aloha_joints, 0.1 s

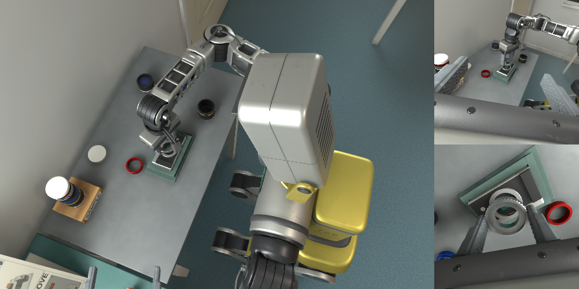R joints 86 26 -79 103 -92 100 -82, 410 -61 807, 0 0 -100, 36 93 0, 58. L joints 7 63 42 113 -42 86 -37, 320 302 1048, 30 -93 -21, -95 -30 -7, 110. Torso joints 232. Base. Camera 140 264 1737, 12 -36 -92, -96 -29 -1
[0.123, 1.100, 0.732, 1.964, -0.725, 1.505, -0.646, 1.00, 1.496, 0.446, -1.384, 1.799, -1.606, 1.738, -1.431, 0.53, 0.232, 0.000, 0.000, 0.000]

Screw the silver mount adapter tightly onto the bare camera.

[0.123, 1.100, 0.732, 1.964, -0.725, 1.505, -0.646, 1.00, 1.472, 0.448, -1.397, 1.813, -1.621, 1.717, -1.421, 0.44, 0.232, 0.000, 0.000, 0.000]
